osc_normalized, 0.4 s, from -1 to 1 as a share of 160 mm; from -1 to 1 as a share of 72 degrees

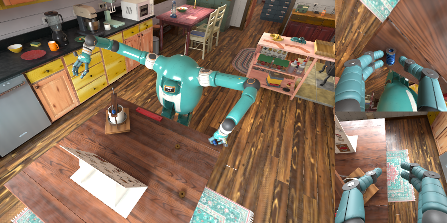R 537 -463 1250, 66 -1 -75, -1 -100 0, 40, tips 0 -29 146, 12 28 147, -12 28 147. L 321 468 944, -19 -18 -97, 66 -75 1, 32, tips 0 25 145, 12 -24 146, -12 -24 146. Base. Camera 1152 555 1898, -65 -36 -67, -51 86 3

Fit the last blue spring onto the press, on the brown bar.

[0.000, 0.000, 0.000, 0.000, 0.000, 0.000, 0.36, 0.000, 0.000, 0.000, 0.000, 0.000, 0.000, 0.000, 0.000, 0.000, -0.016, -0.010, -0.057, 0.000, 0.000, 0.000, 0.44, 0.000, 0.000, 0.000, 0.000, 0.000, 0.000, 0.000, 0.000, 0.000, 0.000, 0.000, 0.000]
